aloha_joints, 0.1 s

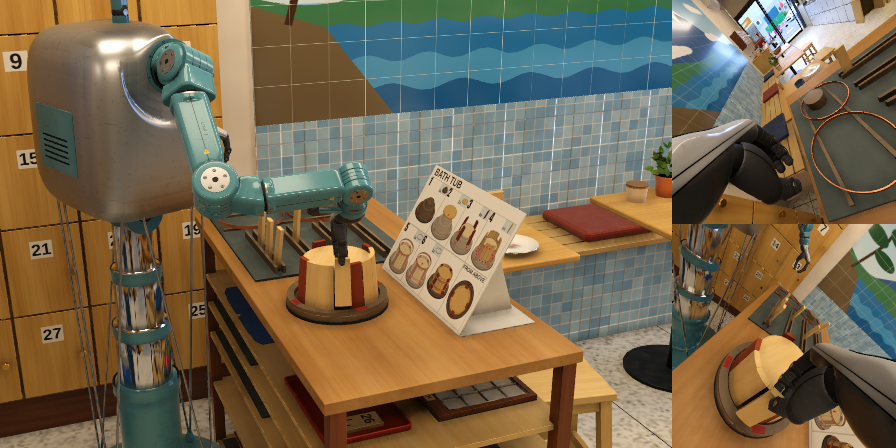R joints -26 39 43 92 81 -90 -84, 220 -516 154, -2 -3 -100, 57 82 -4, 6, tips 16 36 124, 21 57 125, 4 56 125. L joints 29 55 -49 111 31 -59 44, 450 266 176, 0 0 -100, -99 15 0, 20, tips 15 -29 125, 21 -64 126, 4 -64 125. Torso joints 500. Base. Camera -1007 -1823 864, 64 69 -33, 73 -68 -1
[0.505, 0.953, -0.855, 1.939, 0.539, -1.026, 0.762, 0.21, 0.015, -0.029, 0.125, 0.021, -0.064, 0.126, 0.004, -0.064, 0.125, -0.451, 0.683, 0.743, 1.604, 1.418, -1.578, -1.464, 0.06, 0.016, 0.036, 0.124, 0.021, 0.057, 0.125, 0.004, 0.056, 0.125, 0.500, 0.000, 0.000, 0.000]

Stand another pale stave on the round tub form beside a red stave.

[0.505, 0.953, -0.855, 1.939, 0.540, -1.026, 0.762, 0.20, 0.015, -0.029, 0.125, 0.021, -0.064, 0.126, 0.004, -0.064, 0.125, -0.440, 0.684, 0.720, 1.595, 1.423, -1.580, -1.493, 0.00, 0.016, 0.050, 0.120, 0.020, 0.048, 0.122, 0.005, 0.051, 0.123, 0.500, 0.000, 0.000, 0.000]
